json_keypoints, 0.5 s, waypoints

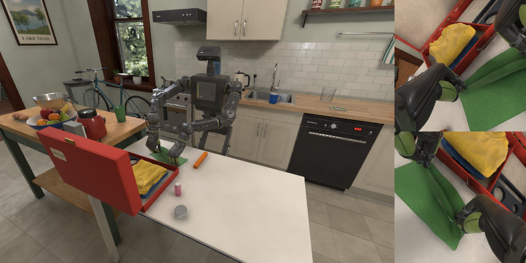R 607 -103 827, -44 1 -90, 90 8 -44, 0, tips 15 42 124, 22 51 126, 4 49 127, -13 47 122, -28 49 109. L 668 59 826, -4 0 -100, -96 28 4, 0, tips 14 -47 122, 22 -49 125, 4 -46 125, -12 -47 122, -28 -50 110. Base. Camera 1374 561 1469, -80 -40 -45, -45 89 1
{"right": {"points": [659.3, -104.7, 934.5, 597.7, -104.0, 831.1, 615.6, -102.5, 822.3], "thumb": [15.0, 41.8, 124.1], "index": [22.1, 51.2, 126.0], "middle": [4.1, 49.2, 126.6], "ring": [-12.8, 47.2, 121.9], "little": [-27.7, 49.0, 109.2]}, "left": {"points": [673.3, 59.2, 946.1, 658.4, 62.0, 826.6, 677.5, 56.3, 825.8], "thumb": [14.0, -47.5, 121.8], "index": [22.0, -49.5, 125.4], "middle": [3.9, -46.2, 125.1], "ring": [-12.3, -46.8, 121.9], "little": [-28.0, -49.5, 109.6]}, "base": [0.0, 0.0, 0.000]}

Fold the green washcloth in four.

{"right": {"points": [661.1, -104.5, 931.2, 599.6, -104.0, 827.7, 617.5, -102.5, 818.9], "thumb": [21.9, 84.5, 97.1], "index": [17.8, 25.3, 112.2], "middle": [5.3, 33.5, 117.2], "ring": [-12.8, 47.1, 121.9], "little": [-27.5, 49.3, 109.2]}, "left": {"points": [672.5, 58.7, 941.9, 661.7, 61.4, 822.0, 680.8, 55.7, 821.8], "thumb": [21.4, -82.2, 98.2], "index": [17.9, -24.7, 111.7], "middle": [5.0, -33.7, 117.1], "ring": [-12.4, -47.9, 122.0], "little": [-27.5, -50.4, 109.6]}, "base": [0.4, 0.0, 0.000]}
